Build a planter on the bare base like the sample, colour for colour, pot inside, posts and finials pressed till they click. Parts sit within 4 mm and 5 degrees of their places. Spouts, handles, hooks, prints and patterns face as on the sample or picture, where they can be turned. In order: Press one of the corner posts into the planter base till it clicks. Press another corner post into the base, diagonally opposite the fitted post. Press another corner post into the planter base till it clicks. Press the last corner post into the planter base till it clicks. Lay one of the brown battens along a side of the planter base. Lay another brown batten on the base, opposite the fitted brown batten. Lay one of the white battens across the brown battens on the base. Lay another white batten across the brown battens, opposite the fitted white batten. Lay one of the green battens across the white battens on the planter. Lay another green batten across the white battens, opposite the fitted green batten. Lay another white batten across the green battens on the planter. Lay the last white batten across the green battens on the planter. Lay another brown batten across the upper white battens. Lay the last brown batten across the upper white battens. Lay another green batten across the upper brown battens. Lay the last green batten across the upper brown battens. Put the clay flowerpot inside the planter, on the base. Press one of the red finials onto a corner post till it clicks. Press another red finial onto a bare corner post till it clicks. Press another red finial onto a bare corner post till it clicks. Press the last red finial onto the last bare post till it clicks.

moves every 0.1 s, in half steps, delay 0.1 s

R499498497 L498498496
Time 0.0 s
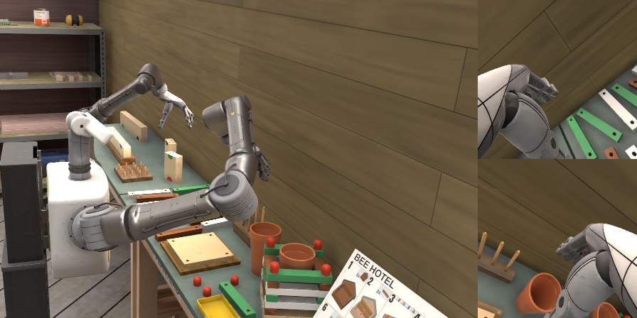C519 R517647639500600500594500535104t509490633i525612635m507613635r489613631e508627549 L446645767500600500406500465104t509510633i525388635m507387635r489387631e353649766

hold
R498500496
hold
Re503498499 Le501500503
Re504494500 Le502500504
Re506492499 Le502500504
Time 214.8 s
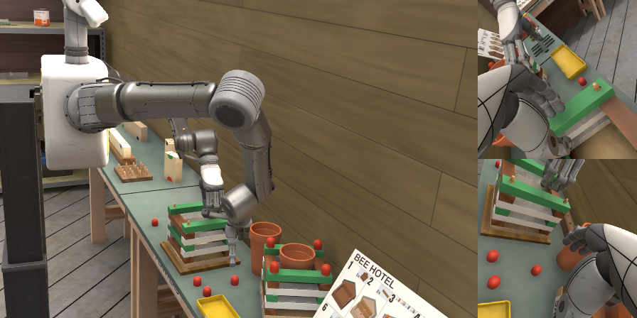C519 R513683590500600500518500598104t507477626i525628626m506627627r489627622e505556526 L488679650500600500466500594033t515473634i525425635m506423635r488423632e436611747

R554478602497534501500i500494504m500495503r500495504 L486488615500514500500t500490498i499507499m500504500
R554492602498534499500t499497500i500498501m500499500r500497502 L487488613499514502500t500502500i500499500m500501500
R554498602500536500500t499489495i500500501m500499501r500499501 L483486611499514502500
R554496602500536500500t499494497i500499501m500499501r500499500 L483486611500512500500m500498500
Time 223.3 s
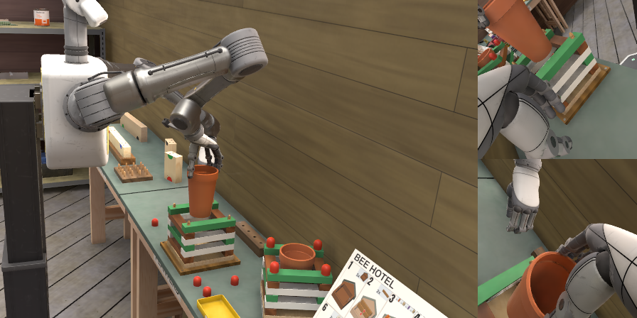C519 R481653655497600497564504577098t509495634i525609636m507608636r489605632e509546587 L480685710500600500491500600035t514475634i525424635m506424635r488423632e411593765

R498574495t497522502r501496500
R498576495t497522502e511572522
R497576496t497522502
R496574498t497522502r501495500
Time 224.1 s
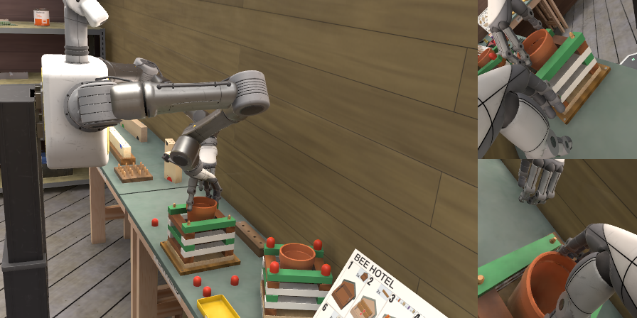C519 R481681655497600497564504577098t509495634i525609636m507608636r489605631e513572592 L480685710500600500491500600035t514475634i525424635m506424635r488423632e411593765

R497506496t497522502
Rt497522503i498492502
R499504497t498511502i499496501m500497500r501499500
Rt500501500i500501500m500500501r500500501
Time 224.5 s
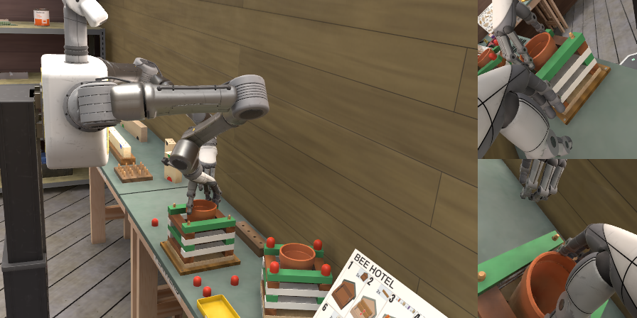C519 R481683655498600498564503577098t509494634i525609636m507608636r489605631e513573592 L480685710500600500491500600035t514475634i525424635m506424635r488423632e411593765

Rt500501500m500501500r500501500
Rt500501500i500501499m500501500r500501500
Rt500501501i500502500m500501500r500501500
Rt500501501i500502499m500502500r500502500
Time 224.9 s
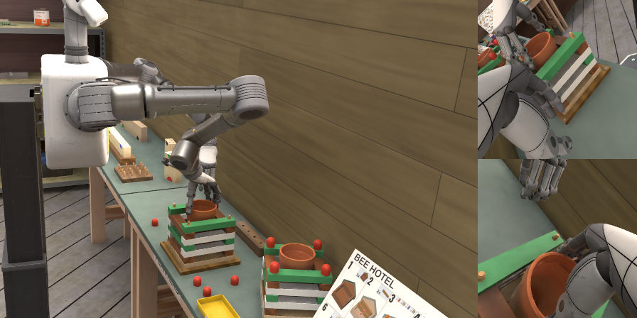C519 R481683655498600498564503577103t509490633i525610636m507609636r489606631e513573592 L480685710500600500491500600035t514475634i525424635m506424635r488423632e411593765

Rt500498499i500510495m500506498r500505500
Rt499494497i500508496m500507497r500510498
Rt499493496m500506497r500510497
Rt500495497i500501500
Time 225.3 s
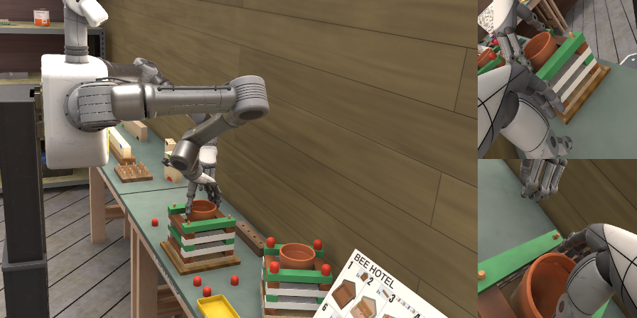C519 R481683655497600498564504577104t508485630i525618631m507616633r489616630e513573592 L480685710500600500491500600035t514475634i525424635m506424635r488423632e411593765

Rt500499500i500499501
Rt500502501
hold
hold
R500468496 L478510495500504500500
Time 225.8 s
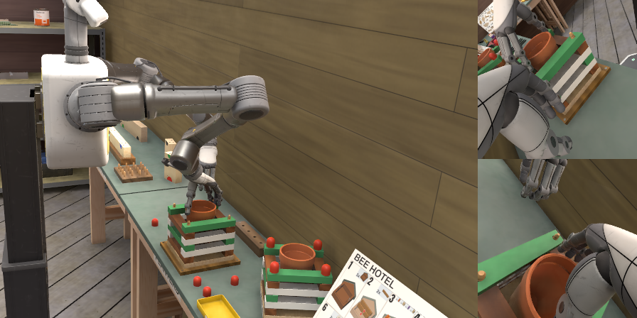C519 R481683655497600498564504577104t508485630i525617632m507617633r489618628e513573592 L480685710500600500491500600035t514475634i525424635m506424635r488423632e411593765

R501440489 L455524491500508500500
R514432462501494498500 L429538489500510500500
R529448429501490498500e506430421 L416544487500512500500e468514508
R543474403501486498500 L409550483500516500500e469516506
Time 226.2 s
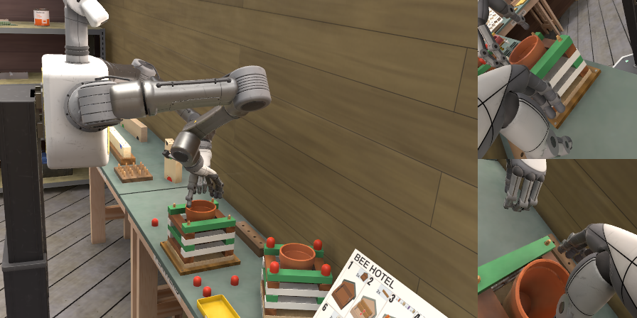C519 R483673650498600498562503579104t508485630i525617632m507617633r489618628e514561583 L470691709500600500496500600035t514475634i525424635m506424635r488423632e405595767

R550498391500484500500 L409550483500516500500e468520505
R552512387500484500500e503502347 L410552485500516500500e466520504
R551514389500484500500e494520326 L409552487500516500500
R549518392503484499500e480530328 L409550487500514500500
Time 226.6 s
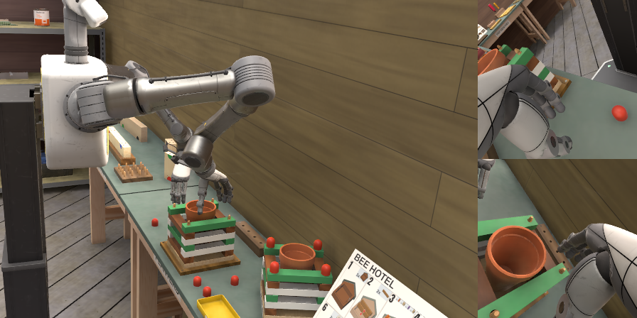C519 R494672629499600498553502585104t508485630i525617632m507617633r489618628e514559553 L452702706500600500507500600035t514475634i525424635m506424635r488423632e398599768

R547526396503486499500e468532349 L415548486500514500500
R539548412501488498500e469554381 L435544490500510500500
R533570431501490498500e475570412 L460538494500506500500
R521588457e482594440 L481524497
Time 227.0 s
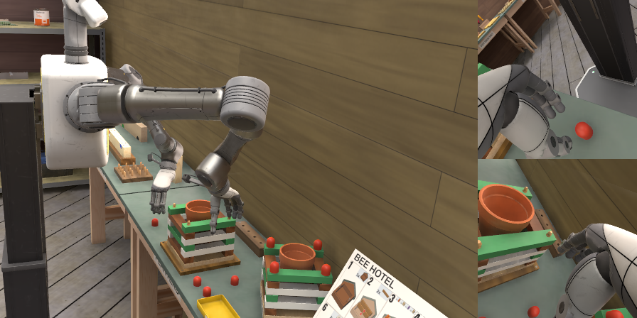C519 R503680610500600499544500590104t508485630i525617632m507617633r489618628e508569526 L437712704500600499516500599035t514475634i525424635m506424635r488423632e393603768

R512592477500498500500e485604460 Le504508497
R502580492e488594475
R497560496e490572485
R496534500e494544494
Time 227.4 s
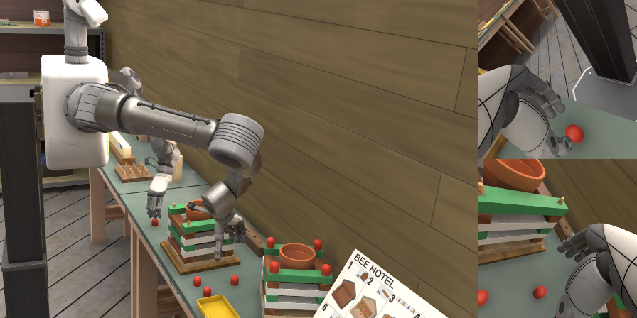C519 R505697605500600499542501591104t508485630i525617632m507617633r489618628e505587520 L436714704500600499516501599035t514475634i525424635m506424635r488423632e393604768

Re496522498
hold
hold
hold
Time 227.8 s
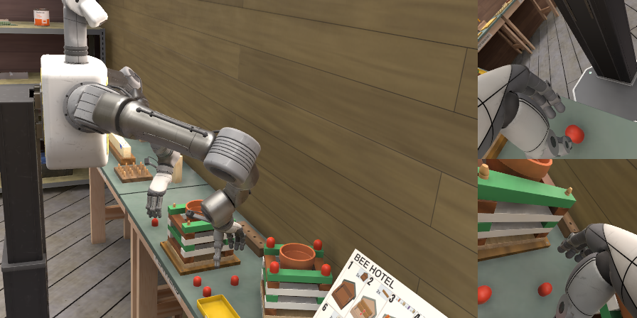C519 R505700605500600499542500591104t508485630i525617632m507617633r489618628e505590520 L436714704500600499516501599035t514475634i525424635m506424635r488423632e393604768

hold
hold
R499498502
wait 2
R498498499
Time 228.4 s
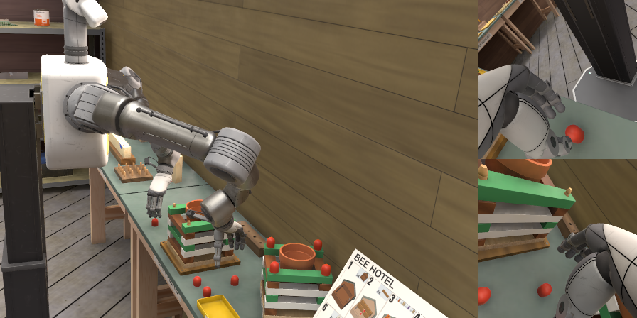C519 R505700606500600499542500591104t508485630i525617632m507617633r489618628e505590520 L436714704500600499516501599035t514475634i525424635m506424635r488423632e393604768

hold
L498508499
L498526499502502501500
L498540499
L500542500
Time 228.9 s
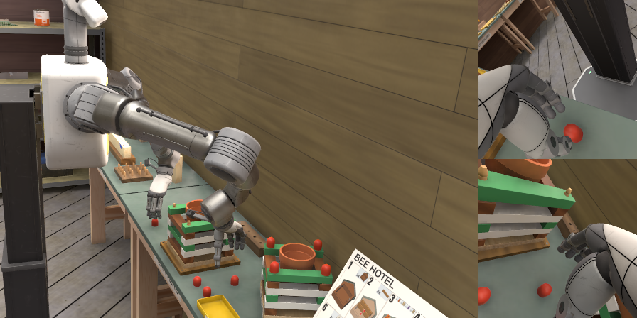C519 R505700605500600499542500591104t508485630i525617632m507617633r489618628e505590520 L436717704500600500517500599035t514475634i525424635m506424635r488423632e394607767

L500532500
L498518499
hold
L498500499
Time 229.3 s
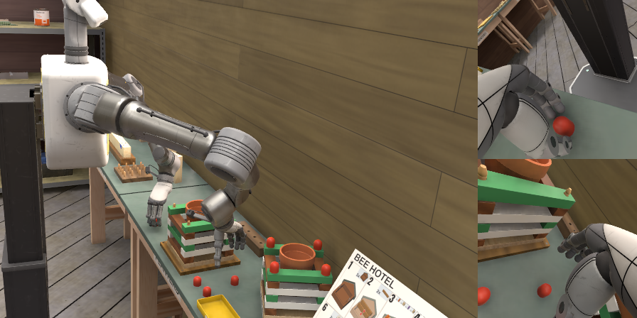C519 R505700606500600499542500591104t508485630i525617632m507617633r489618628e505590520 L436723704499600500517500599035t514475634i525424635m506424635r488423632e395611765

Lt500499500i500501500m500501500r500502500
Lt501496500i500505500m500504500r500506500
hold
Li500505500m500504500r500506500
Lt500497500i500505500m500504500r500506500
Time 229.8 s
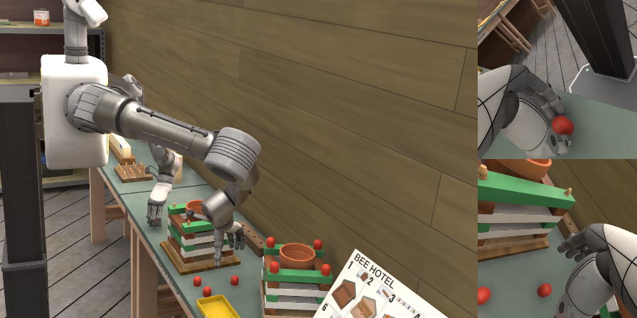C519 R505700606500600499542500591104t508485630i525617632m507617633r489618628e505590520 L436723704500600500517500599028t515472634i525428635m506427635r488429632e395611765

Li500505500m500504500r500506500
Lt500497500i500505500m500504500r500506500
Lt500497500i500505500m500504500r500506500
Lt500501500i500500499m500504500r500506500
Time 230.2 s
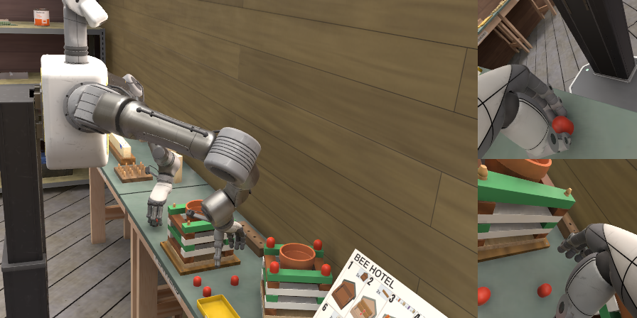C519 R505700606500600499542500591104t508485630i525617632m507617633r489618628e505590520 L436723704500600500517500599022t515470634i525433636m506432635r488436632e395611765

Li500499499m500504500r500506500
Li500499500m500505500r500506500
Lt501494499i500503500m500499500r500498499
Lt501488498i499507499m500500499
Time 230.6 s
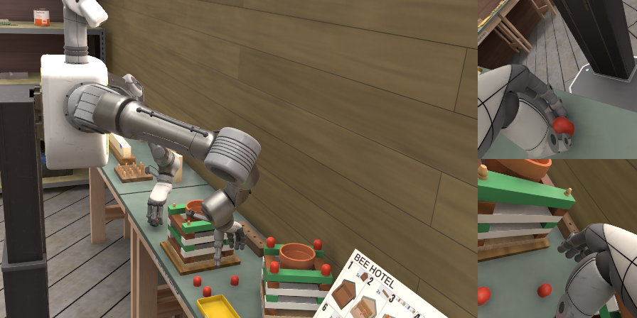C519 R505700606500600499542500591104t508485630i525617632m507617633r489618628e505590520 L436723704500600500517500599022t515472634i525432635m506436636r488443632e395611765

Lt501488498r500496500
Lt501490498m500503499
Lt501489497i499507497
Lt501489497
Lt501488497i499508497m500505498r500501500
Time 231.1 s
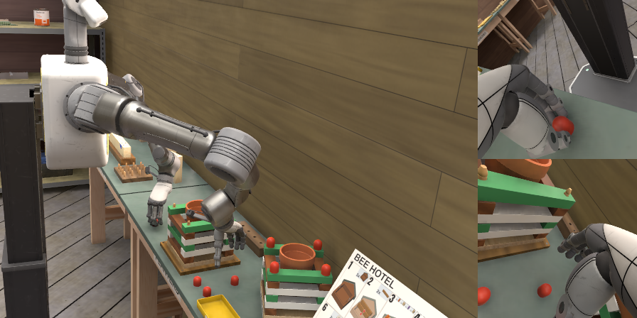C519 R505700606500600499542500591104t508485630i525617632m507617633r489618628e505590520 L436723704500600500517500599018t515468634i525434635m506434635r488439632e395611765

Lt501488497i499508498
L498494499t501488497
L498472499t501488497
L498446499t501488497
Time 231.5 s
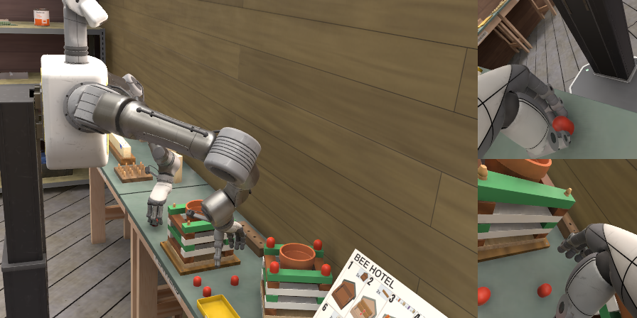C519 R505700606500600499542500591104t508485630i525617632m507617633r489618628e505590520 L436721704500600500517500599018t516468634i525434635m506435635r488440632e395609766

L498418499t501488497
L502400496t501487496i498509497
L515392490t501485496i498510497m500505498e497432514
L532396483t501483495i498511497e514442508
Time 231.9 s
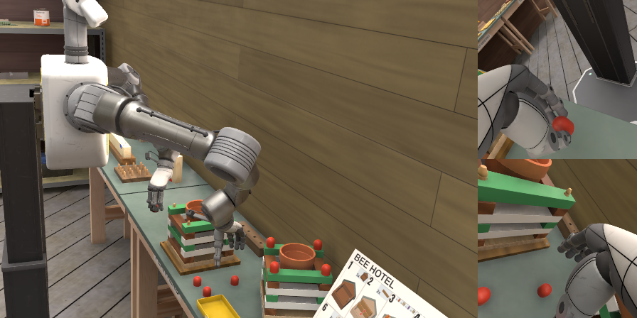C519 R505700606500600499542500591104t508485630i525617632m507617633r489618628e505590520 L437703703500600500517500599018t516468634i525434635m506435635r488440632e392597769

L554412472t501483496e534464500
L571430461t501484495e557484492
L586446455t501484495m500506498e574496485
L592458452t500486496i499510496m500505498e581504480
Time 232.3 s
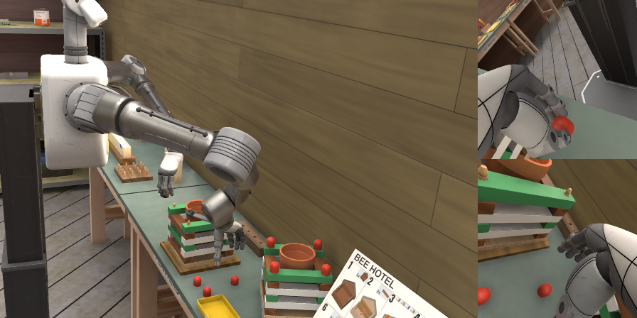C519 R505700606500600499542500591104t508485630i525617632m507617633r489618628e505590520 L450688697500600500517500599017t516467634i525434636m506435635r488440632e401592768

L595466451t500489497i499508497m500504498e588510472
L593468450t500489497e588510468
L593468450t500489497e585508464
L593468450t500489497m500504499e582504462
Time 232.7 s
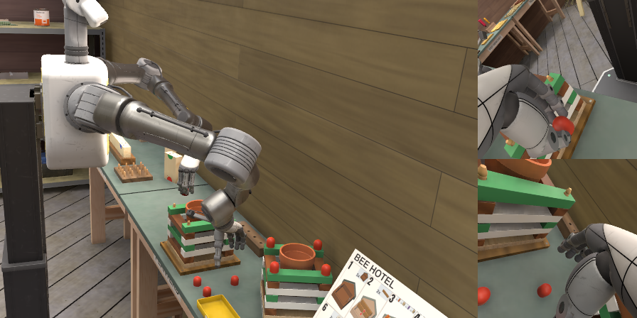C519 R505700605500600499542500591104t508485630i525617632m507617633r489618628e505590520 L470681687499600500517500598018t516468634i525434636m506435635r488440632e418593762

L592468452t500489497
L588470454t500488497
L567486464t500488497i498508497
L545500476t500486496i498509497m500505498
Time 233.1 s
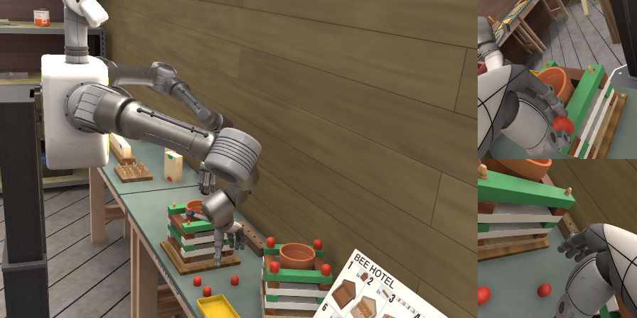C519 R505700605500600500542500591104t508485630i525617632m507617633r489618628e505590520 L488676678499600500517500599018t515468634i525435635m507435635r488440632e433594754

L519506490t501484496i498510497
Lt500488497i499508498m500504498
Lt500489497
Lt500489497
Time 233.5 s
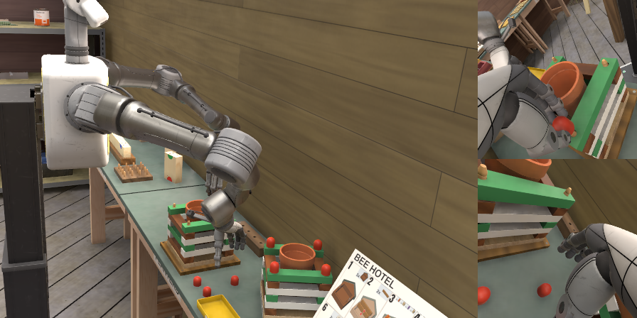C519 R505700605500600500542500591104t508485630i525617632m507617633r489618628e505590520 L491677677499600500517500599018t515468634i525434636m507435635r488440632e435596752

Lt500489497
Lt500488497
Lt500488497
Lt500488497
L496498503t500488497
Lt500488497
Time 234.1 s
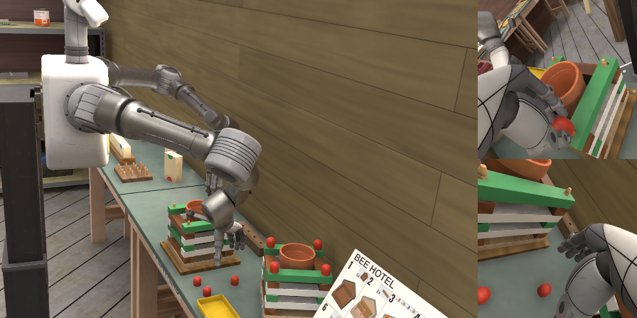C519 R505700605500600500542500591104t508485630i525617632m507617633r489618628e505590520 L491677677500600500517500599018t515468634i525435636m507435635r488440632e435596752

Lt500488497
Lt500488497
L498502499t500488497
L500506500t500488497
L500510500t500488497
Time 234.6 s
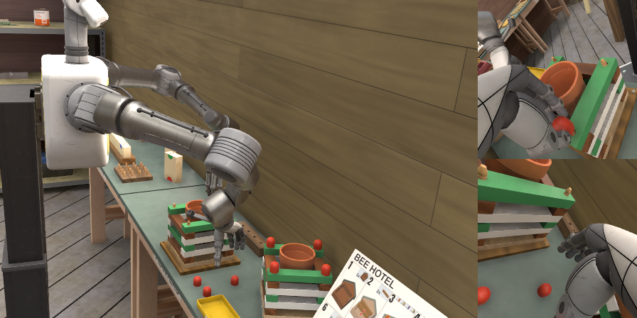C519 R505700605500600500542500591104t508485630i525617632m507617633r489618628e505590520 L491678677500600500517500599018t515468634i525435636m507435635r488440632e435596752

L500510500t500488497
L498510499t500488497
L498510499t500488497
L498510499t500488497
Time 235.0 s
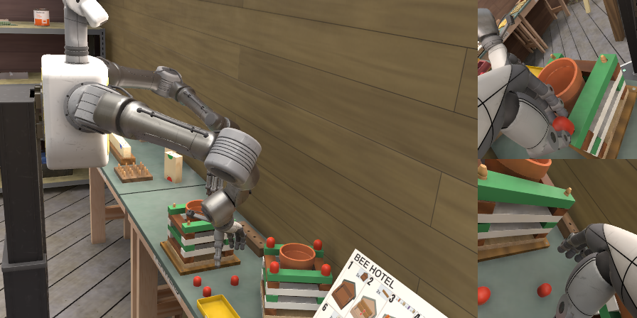C519 R505700605500600500542500591104t508485630i525617632m507617633r489618628e505590520 L491680677500600500517500599018t515468634i525435636m507435635r488440632e436598751

L497510501t500488497
L496508500t500488497
Lt500488497
L498500499t500488497
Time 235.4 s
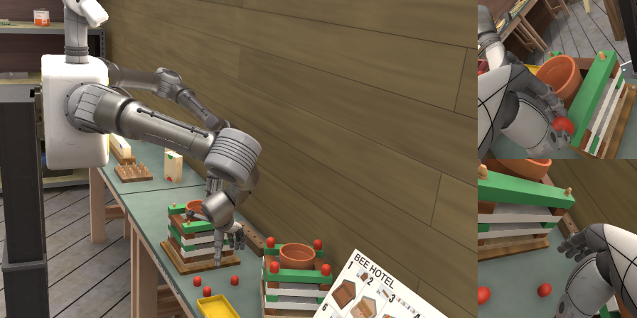C519 R505700605500600500542500591104t508485630i525617632m507617633r489618628e505590520 L491682677500600500517500599018t515468634i525435636m507435635r488440632e436599751

Lt500488497
Lt500488497
L497502501t501481494i498512496m500506498
L497508501t502472489i497517493m499508496
L497514501t503469488i497519492m499509496
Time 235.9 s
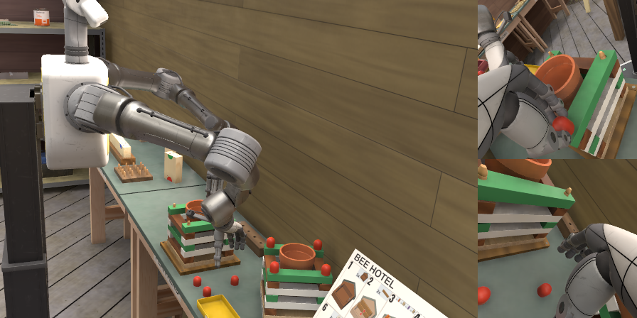C519 R505700605500600500542500591104t508485630i525617632m507617633r489618628e505590520 L491682677500600500517500599017t516468634i525435636m507435635r488440632e436599751

L497520501t503466486i497521491m499510496
L497522501t504463484i497523490m500511496
Lt505461481i496523490m500511495e506508494
Lt505461481
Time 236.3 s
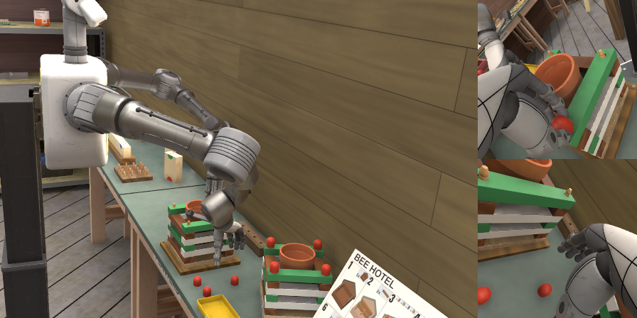C519 R505700605500600500542500591104t508485630i525617632m507617633r489618628e505590520 L491683677500600500517500599014t516466634i529436635m506436635r488440632e436599751

Lt505462482i492520491
Lt505463482
L496514498t502480493i495511496m500506498
L496504498t500501500i500501500m500501500
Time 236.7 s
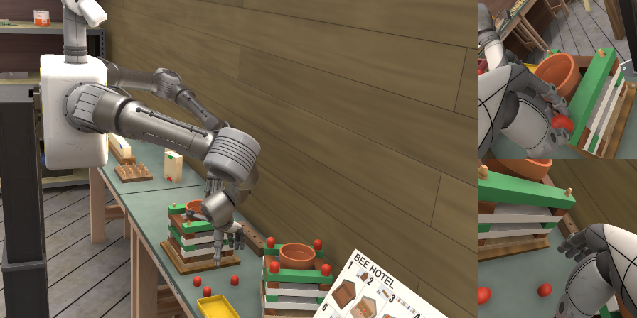C519 R505700605500600500542500591104t508485630i525617632m507617633r489618628e505590520 L492683677500600500517500599014t516465633i529436635m506435635r488440632e436599751

L496500498i501500500m501500500
Lm500499500r500499500
Lt500499500i500499500m500499500r500498500
Lt500499500m500498500
